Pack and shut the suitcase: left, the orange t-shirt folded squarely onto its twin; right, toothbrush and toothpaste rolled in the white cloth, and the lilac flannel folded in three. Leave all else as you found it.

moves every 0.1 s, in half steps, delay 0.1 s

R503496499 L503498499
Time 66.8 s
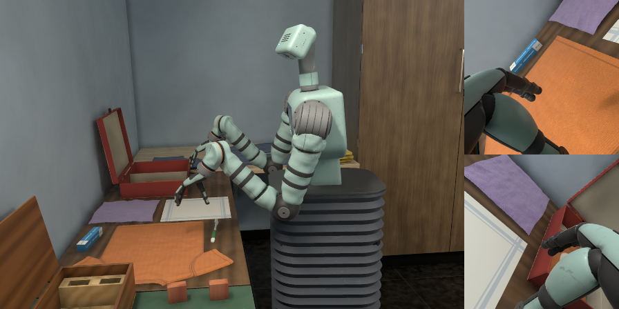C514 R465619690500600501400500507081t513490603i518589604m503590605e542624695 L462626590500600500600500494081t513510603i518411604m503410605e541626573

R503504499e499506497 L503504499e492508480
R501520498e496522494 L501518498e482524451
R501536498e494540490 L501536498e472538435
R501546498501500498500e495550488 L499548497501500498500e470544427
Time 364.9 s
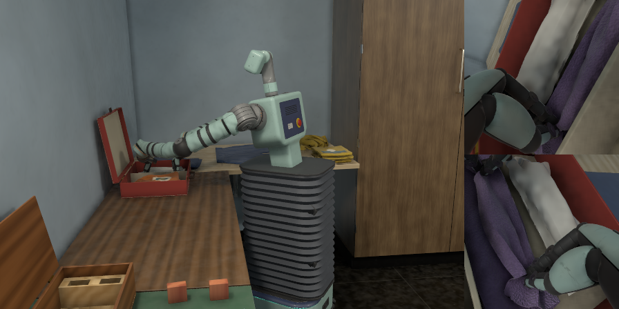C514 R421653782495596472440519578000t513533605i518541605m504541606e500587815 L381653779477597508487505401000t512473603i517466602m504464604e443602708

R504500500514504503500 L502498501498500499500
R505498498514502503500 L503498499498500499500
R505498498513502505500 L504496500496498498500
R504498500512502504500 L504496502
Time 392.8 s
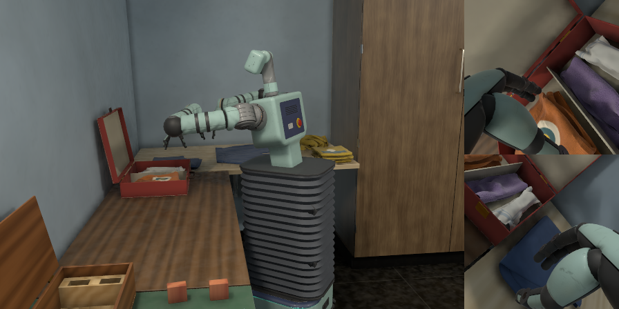C514 R463615827500600500401500486036t513515605i517564606m503564605e546563874 L424616767500600498600500506081t512510603i518411604m503411605e436578697

L474552529496498503500
L478558527
L481560524498498504500
L485562517
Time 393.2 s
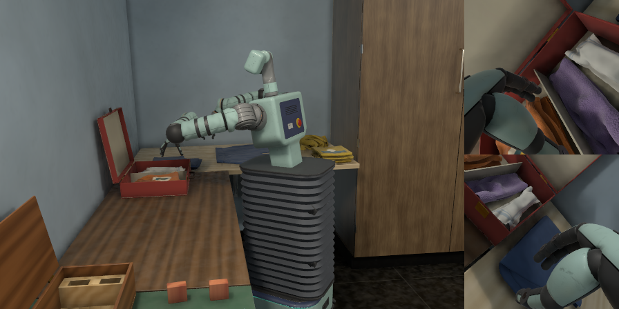C514 R463615827500600500401500486036t513515605i517564606m503564605e546563874 L418629774500600496600500508081t512510603i518411604m503411605e437588703

L487562512499500502500
L491558509497500501500
L496554504
L498546504
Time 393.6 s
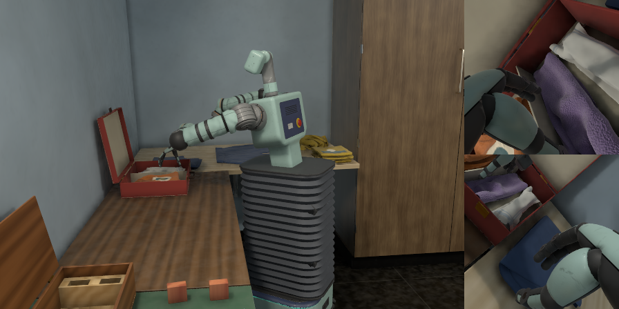C514 R463615827500600500401500486036t513515605i517564606m503564605e546563874 L415641777499600493600501508081t512510603i518411604m503411605e439594706

L499538502
L500524500499500502500
L503514499
L503512499
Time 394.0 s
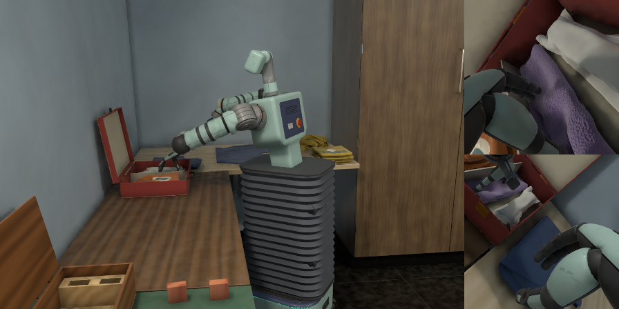C514 R463615827500600500401500486036t513515605i517564606m503564605e546563874 L414650777499600493600502508081t512510603i518411604m503411605e441599707

L501512498
L501514498
L503514499
L503512499
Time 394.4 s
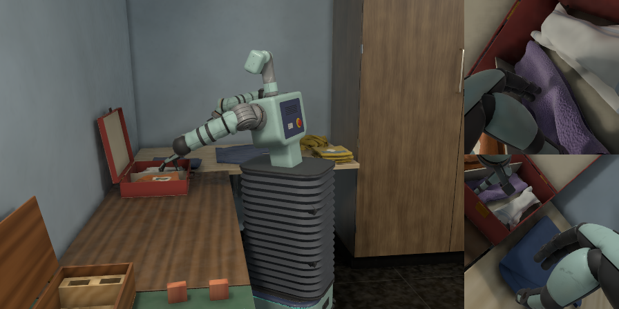C514 R463615827500600500401500486036t513515605i517564606m503564605e546563874 L414654777498600493600502508081t512510603i518411604m503411605e442601708

L503508499
L501504498t501500500
hold
hold
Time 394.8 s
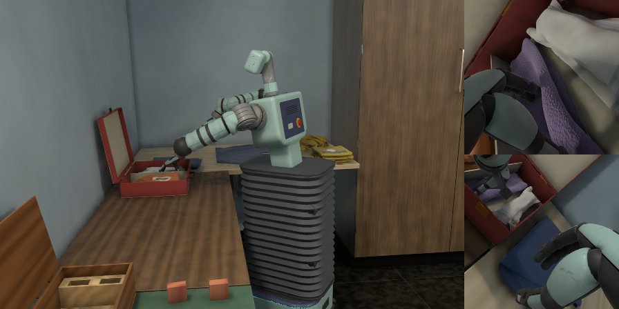C514 R463615827500600500401500486036t513515605i517564606m503564605e546563874 L414656777499600493600502508081t512511603i518411604m503411605e443601708

hold
Lt501498501
L502500496500502500500
L503500495
L501500494499502502500
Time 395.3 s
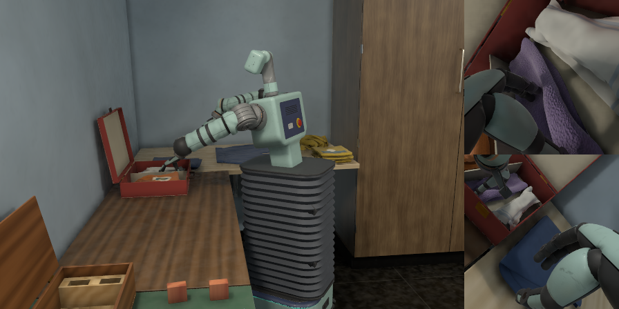C514 R463615827500600500401500486036t513515605i517564606m503564605e546563874 L414656777499600493600501507081t514512603i518411604m503411605e442601707

L501500494499504502500t500497500
L502500492499504502500
L503500490499504502500
L501500489499504502500t498496501
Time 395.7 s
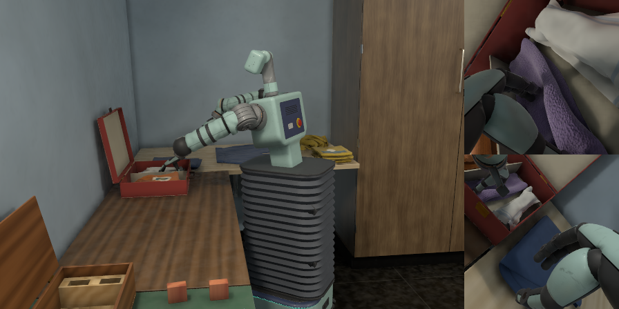C514 R463615827500600500401500486036t513515605i517564606m503564605e546563874 L414656776499600492600502505081t515511602i518411604m503411605e442601706

L500500491499504502500t497497501
L502500492499506502500
L502500492t496497501
L500500491499504502500
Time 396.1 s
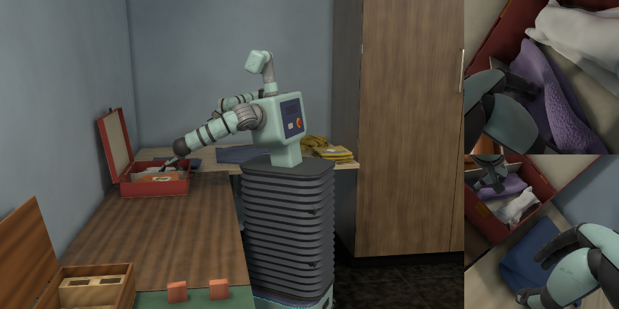C514 R463615827500600500401500486036t513515605i517564606m503564605e546563874 L414656775498600492600502501081t515510603i518411604m503411605e442601704

hold
L501502494t496498500
Lt496498500
hold
Lt496497501
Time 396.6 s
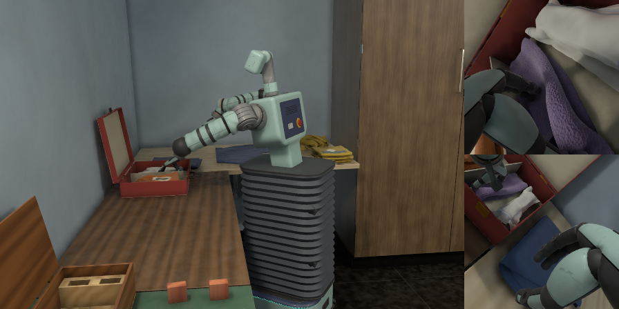C514 R463615827500600500401500486036t513515605i517564606m503564605e546563874 L414656774498600492600502500081t513510603i518411604m503411605e442601703

hold
L502500496499502502500t496496501
hold
hold
Lt497497500
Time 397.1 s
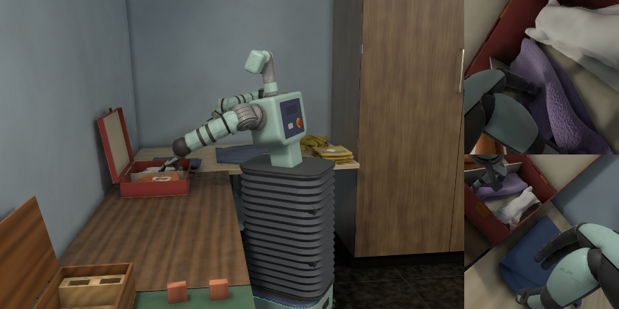C514 R463615827500600500401500486036t513515605i517564606m503564605e546563874 L414656774498600492600502500081t512509604i518411604m503411605e442600703

hold
Lt498497500
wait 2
Lt499497500
hold
Lt500498500
hold
Lt501499500
hold
Lt501498500
L501500498500500500500
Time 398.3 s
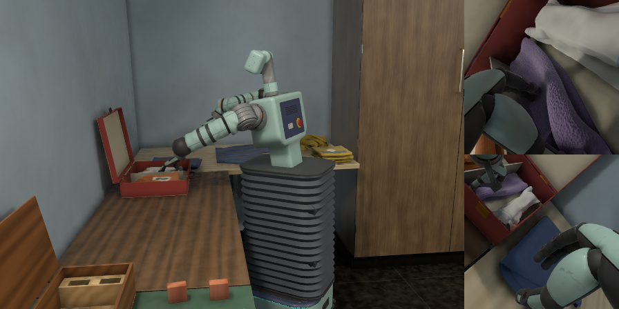C514 R463615827500600500401500486036t513515605i517564606m503564605e546563874 L414656774498600492600502500081t512507603i518411604m503411605e442601703

Lt502498501
hold
Lm501500500
hold
Lt502498500
hold
L501500498
Lt502498500
Lt503498501
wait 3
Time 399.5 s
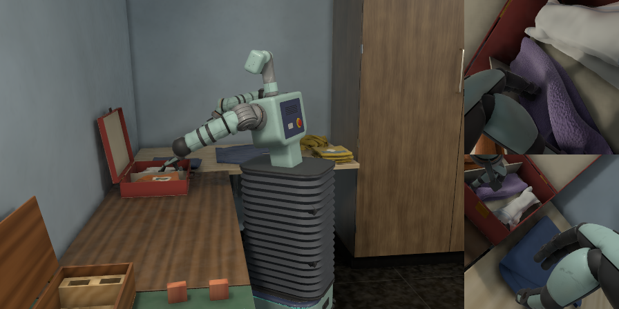C514 R463615827500600500401500486036t513515605i517564606m503564605e546563874 L414656774498600492600502500081t513507603i518411604m504411605e442600703

hold
Lt502499500
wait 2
L502500501499498502500
L501500503501496503500
L502500505
L502500505502496501500
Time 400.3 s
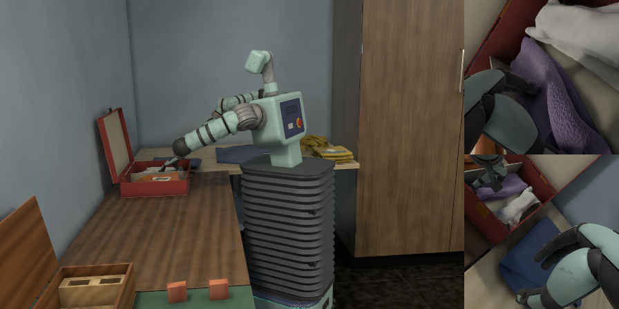C514 R463615827500600500401500486036t513515605i517564606m503564605e546563874 L414656774498600492600502501081t512507603i518411604m504411605e442601704

L502500505t504499501
L501500507502494501500
L501498507
L501500507501494503500
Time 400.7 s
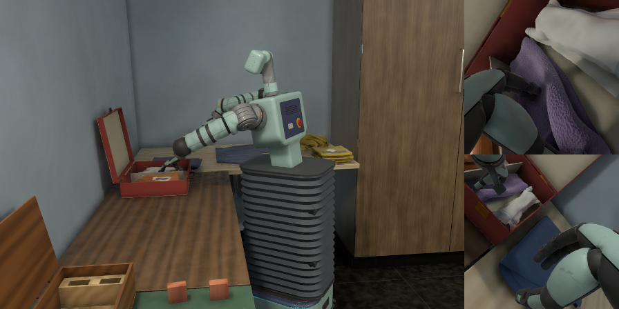C514 R463615827500600500401500486036t513515605i517564606m503564605e546563874 L414656776498600493600502504081t512507603i518411604m504411605e442601706

L501500507501494503500t505499500
L501500507502494501500
L502500505
L502500505501496503500t505499500
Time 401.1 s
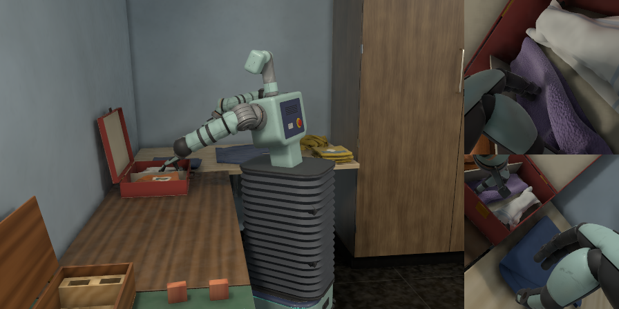C514 R463615827500600500401500486036t513515605i517564606m503564605e546563874 L414656777499600493600502507081t513507603i518411604m504411605e443602707

L502500505501496503500
L501500503502496501500
L501500503
Lt504499501
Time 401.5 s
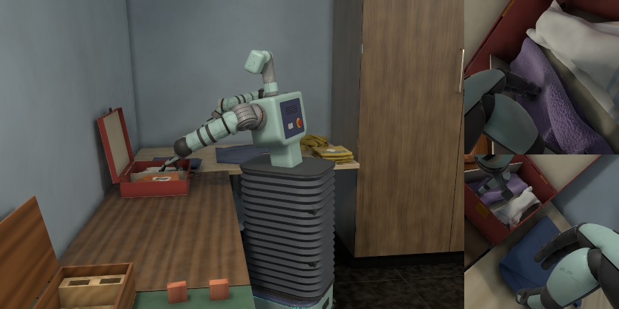C514 R463615827500600500401500486036t513515605i517564606m503564605e546563874 L414656778498600494599502510081t514507603i518411604m504411605e443602709

hold
hold
hold
L503488499499498502500t503499500
L504476500t503500499
